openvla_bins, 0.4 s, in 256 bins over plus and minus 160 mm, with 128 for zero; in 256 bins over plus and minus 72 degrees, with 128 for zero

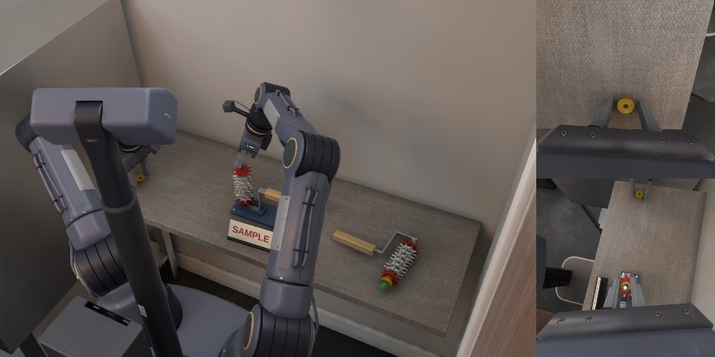R -74 -48 1505, -38 63 68, 17 -67 72, 16. L -386 -5 1725, 5 72 69, -52 61 -60, 45. Base. Camera 1192, -4 -72 -69

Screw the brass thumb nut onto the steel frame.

130 135 133 130 124 132 63 128 130 129 128 128 128 11 128 128 128
